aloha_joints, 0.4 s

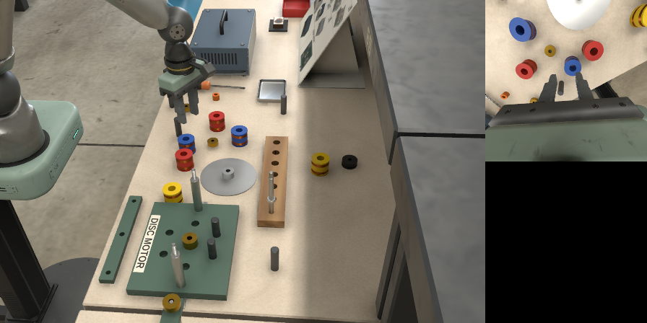R joints 18 19 29 117 -13 47 50, 471 55 104, 2 -1 -100, -51 -86 0, 34. Torso joints 524. Camera 726 -932 782, -10 76 -64, 99 10 -4
[0.309, 0.324, 0.512, 2.042, -0.229, 0.814, 0.867, 0.31, 0.524]

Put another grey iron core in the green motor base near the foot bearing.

[0.212, 0.296, 0.532, 2.151, -0.225, 0.742, 0.996, 0.31, 0.524]
